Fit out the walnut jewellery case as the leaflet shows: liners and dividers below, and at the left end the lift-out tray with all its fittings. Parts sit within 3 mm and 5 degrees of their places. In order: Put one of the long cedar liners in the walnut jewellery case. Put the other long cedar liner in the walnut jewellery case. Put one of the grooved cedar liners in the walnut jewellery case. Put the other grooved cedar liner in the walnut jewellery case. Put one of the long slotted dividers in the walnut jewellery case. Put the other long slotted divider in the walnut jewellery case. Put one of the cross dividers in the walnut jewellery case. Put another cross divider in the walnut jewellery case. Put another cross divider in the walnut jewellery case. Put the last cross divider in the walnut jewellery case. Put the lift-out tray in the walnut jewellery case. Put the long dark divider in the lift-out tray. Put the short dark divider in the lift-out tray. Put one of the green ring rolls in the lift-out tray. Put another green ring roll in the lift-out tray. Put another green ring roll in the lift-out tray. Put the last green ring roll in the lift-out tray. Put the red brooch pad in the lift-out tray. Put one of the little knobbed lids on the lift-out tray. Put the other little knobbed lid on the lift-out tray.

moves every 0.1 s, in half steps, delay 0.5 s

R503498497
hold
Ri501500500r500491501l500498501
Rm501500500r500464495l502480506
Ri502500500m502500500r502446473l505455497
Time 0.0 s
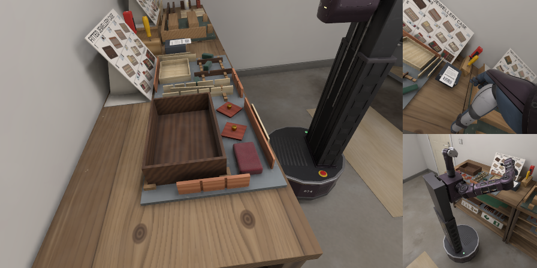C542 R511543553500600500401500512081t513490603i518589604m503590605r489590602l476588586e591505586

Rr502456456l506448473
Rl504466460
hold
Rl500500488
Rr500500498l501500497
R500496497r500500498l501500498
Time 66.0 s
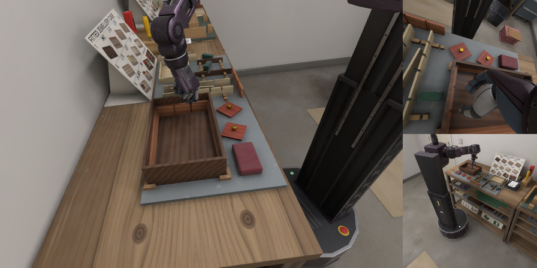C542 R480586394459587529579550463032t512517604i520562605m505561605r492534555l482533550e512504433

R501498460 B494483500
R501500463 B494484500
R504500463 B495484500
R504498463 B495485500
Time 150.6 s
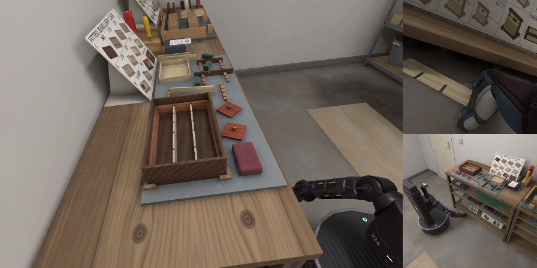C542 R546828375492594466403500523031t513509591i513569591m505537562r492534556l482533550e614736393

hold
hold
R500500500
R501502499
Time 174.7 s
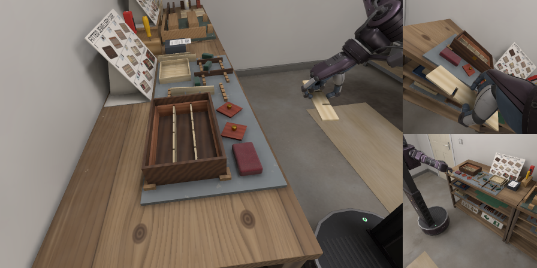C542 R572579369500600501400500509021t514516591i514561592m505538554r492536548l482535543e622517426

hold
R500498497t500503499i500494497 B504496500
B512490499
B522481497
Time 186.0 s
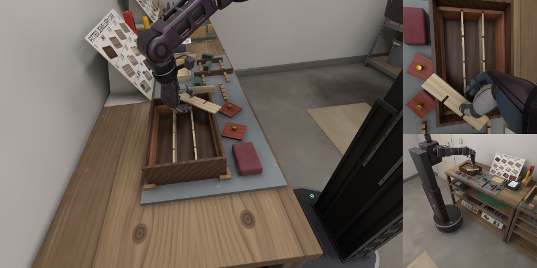C542 R485586386550564559459577451027t513520604i520560605m505559605r492534555l483533550e524513402

hold
hold
Rt500504500i500495500m500495500
hold
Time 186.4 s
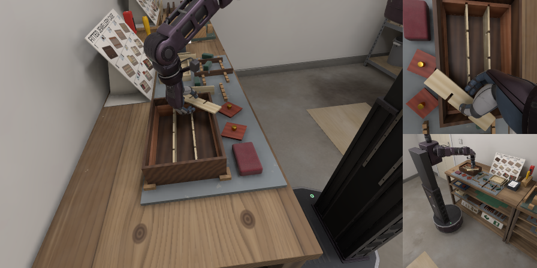C542 R488590389549564559459577451027t513520604i520560605m505559605r492534555l483533550e524513406

Rt500504500i500495500m500495500
Rt500504500i500495500m500495500
Ri500495500m500495500
Rt500503500i500495500m500495500
Rt500504500i500494500m500494500
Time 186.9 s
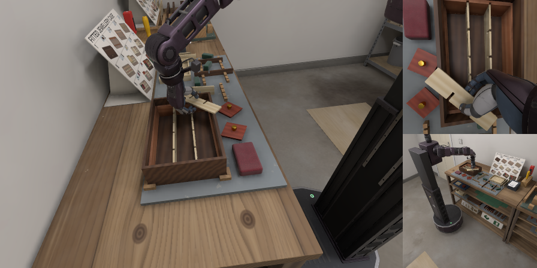C542 R488590389550564559459577451023t513521604i520557605m505557605r492534555l483533550e524513406

Rt500504500i500494500m500495500
Rt500504500i500494500m500494500
Rt500501499i500497499m500499499
Rt500505499i499498499m500499499r500500499l500500499
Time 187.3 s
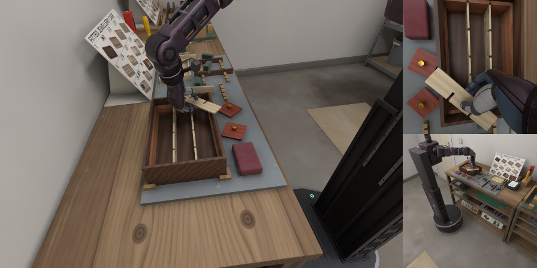C542 R488590389550564559459577451013t513526604i520551605m505551605r492534555l483533550e524513406

Rr500500498l500500498
R503496497t501507498i499498499m500497499r500500497
R501482499l500500498e497484506
R501466499498500504500e494460514
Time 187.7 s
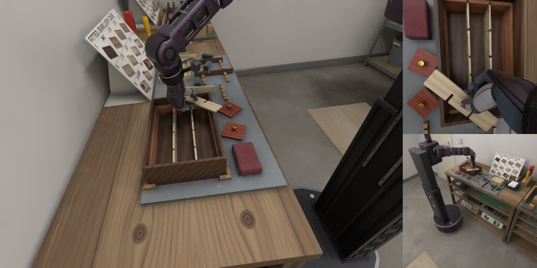C542 R488590389550564559459577451005t513527605i521546606m506545606r492534555l483533550e524513406

R501452499490500510500t500505499r500501499l500501499e501446543
R504448502479500519500
R507458505468500527500
R507466505461500534500
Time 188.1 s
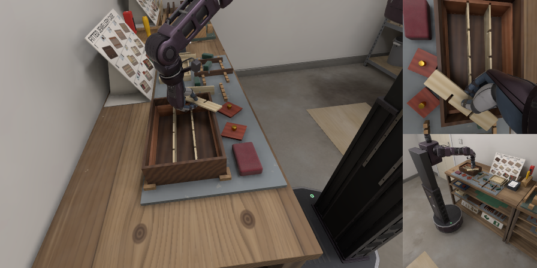C542 R488590389550564559459577451004t513529604i520545605m506545605r492534553l482533548e524513406

R506476503455500537500
R507480502455500537500
R507482502455500537500
R508482503455500537500
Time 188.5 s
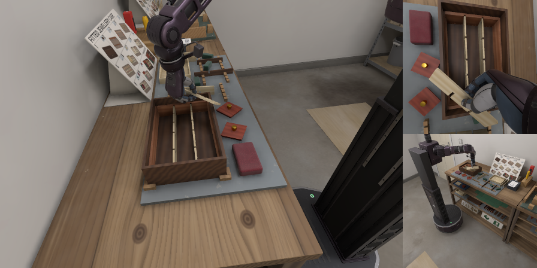C542 R488582389544573553453569445002t513530604i520545605m506545605r492534552l482534547e524504414

R507484505458500534500
R507484505462500533500
R506490503478500520500
R504496499490500510500
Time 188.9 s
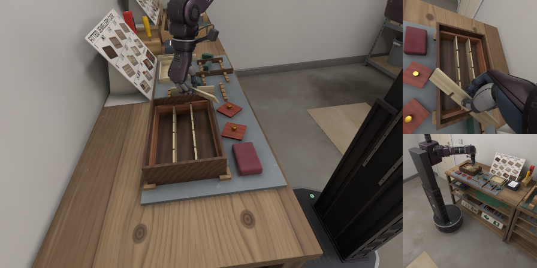C542 R488578389523593528440537429002t513530604i520545605m506545605r492535552l482534547e533500434

R502500496
hold
hold
hold
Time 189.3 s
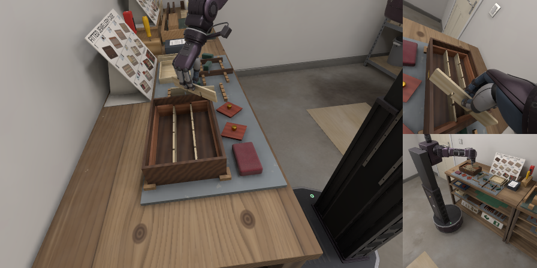C542 R488575390501600502436503423002t513530604i520545605m506545605r492535552l482534547e544503448

hold
B499498502
B498490508
B497478516
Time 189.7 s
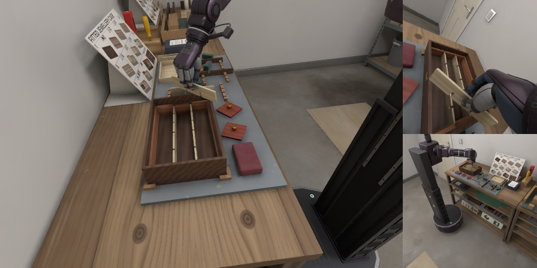C542 R488575390499600500436500423002t513530604i520545605m506545605r492535552l482534547e546503450

B497466524
B496456531
B495450536
B495446539
B495445540
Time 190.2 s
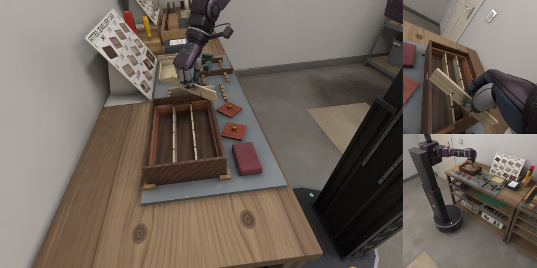C542 R488575389500600500437500422002t513530604i520545605m506545605r492535552l482534547e546503450

B495447538
B495452535
B496458531
B497469523
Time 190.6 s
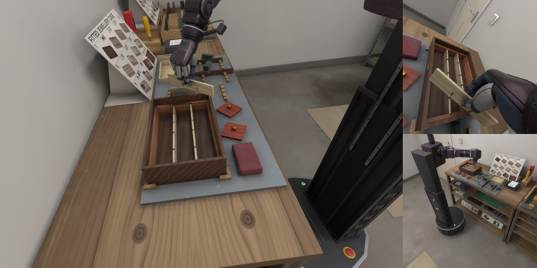C542 R485575397500600500445500417002t513530604i520545605m506545605r492535552l482534547e538503461

B498479515
B499490507
hold
hold
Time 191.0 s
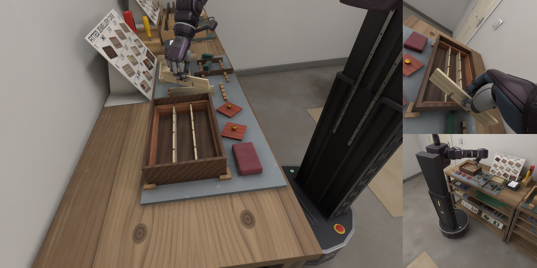C542 R481575404500600500454500411002t513530604i520545605m506545605r492535552l482534547e525503474

hold
hold
hold
hold
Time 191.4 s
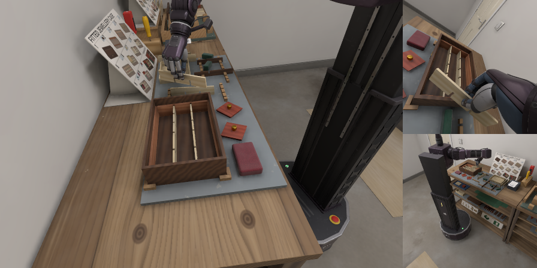C542 R479575406500600500458500409002t513530604i520545605m506545605r492535552l482534547e519503478

hold
hold
R504500475499490501500
R503502451496480504500
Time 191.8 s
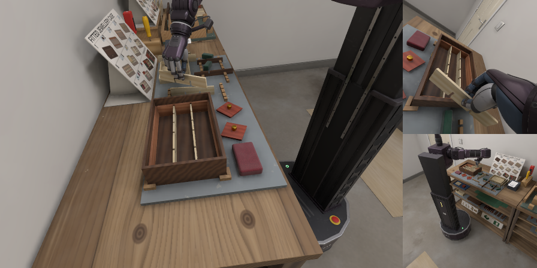C542 R479575406500600500458500409002t513530604i520545605m506545605r492535552l482534547e520503478

R504504425494470505500
R503504410493464507500
R502504397491458505500
R504506393488456505500
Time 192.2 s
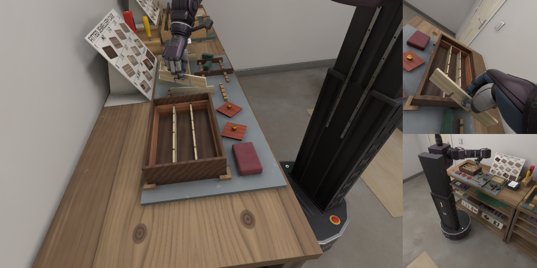C542 R479575406500600500458500409002t513530604i520545605m506545605r492535552l482534547e520503479

R504506395488456505500
R504506404490460504500
R504512425493470504500
R505518449494480503500
